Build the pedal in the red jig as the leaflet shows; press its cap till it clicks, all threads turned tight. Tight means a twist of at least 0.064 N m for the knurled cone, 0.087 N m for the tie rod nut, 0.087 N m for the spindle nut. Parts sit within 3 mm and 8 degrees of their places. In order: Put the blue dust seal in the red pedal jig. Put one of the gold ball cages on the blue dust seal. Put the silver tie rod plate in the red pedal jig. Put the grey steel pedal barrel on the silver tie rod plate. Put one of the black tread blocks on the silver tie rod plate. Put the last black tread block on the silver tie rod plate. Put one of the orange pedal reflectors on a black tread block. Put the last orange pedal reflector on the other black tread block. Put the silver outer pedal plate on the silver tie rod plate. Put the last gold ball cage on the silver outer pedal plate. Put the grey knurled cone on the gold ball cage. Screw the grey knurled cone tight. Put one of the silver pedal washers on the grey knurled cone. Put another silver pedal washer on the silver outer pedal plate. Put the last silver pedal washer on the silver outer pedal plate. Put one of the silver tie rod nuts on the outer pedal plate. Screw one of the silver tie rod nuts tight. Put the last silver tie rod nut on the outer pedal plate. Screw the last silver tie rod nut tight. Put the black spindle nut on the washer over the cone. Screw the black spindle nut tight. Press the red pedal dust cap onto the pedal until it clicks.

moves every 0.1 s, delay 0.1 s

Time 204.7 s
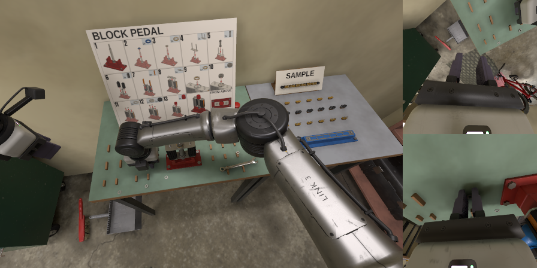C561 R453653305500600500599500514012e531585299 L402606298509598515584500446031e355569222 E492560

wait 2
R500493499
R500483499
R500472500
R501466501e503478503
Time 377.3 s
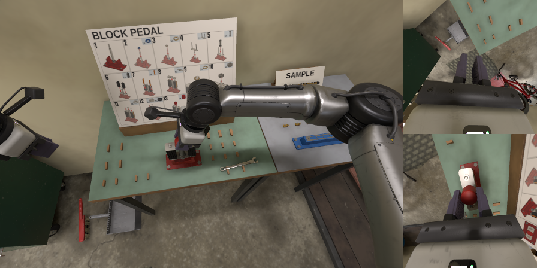C561 R484620308466594495486500599028e581577302 L402605297510598515584500446015e355560221 E492560

R498501500501500492500
R499501500501500492500
R499501500
R499502500
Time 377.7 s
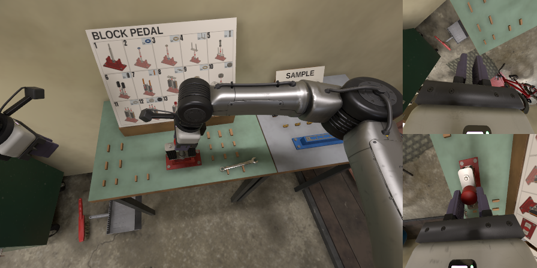C561 R484620308476597497486500599028e576574303 L402605297509598515584500446015e355560221 E492560

hold
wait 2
R500504500
R500507500
R500509500
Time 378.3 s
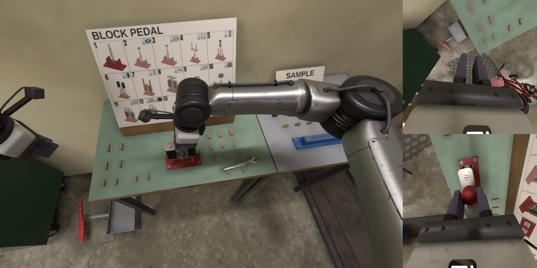C561 R484620308476597497486500599028e576574303 L402605297510598515584500446015e355560221 E492560

R499510500
R499510500
hold
R499506500
R499503500
R499501500
